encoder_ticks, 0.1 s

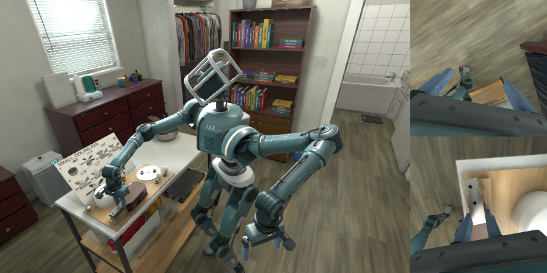R joints 79 11 -92 55 -97 81 3, 577 -77 89, 0 -1 -100, 66 -75 1, 26. L joints 46 128 -63 120 109 -69 75, 210 528 231, 1 -1 -100, 99 -16 1, 110. Torso joints 433. Base. Camera 559 822 906, -41 -77 -49, -87 49 -4
2946,2174,1004,2674,942,2969,2087,26,2571,3508,1332,3410,3287,1263,2901,110,433,0,0,2048

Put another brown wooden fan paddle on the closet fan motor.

2976,2193,1015,2714,955,3002,2105,0,2571,3508,1332,3410,3287,1263,2901,110,433,0,0,2048
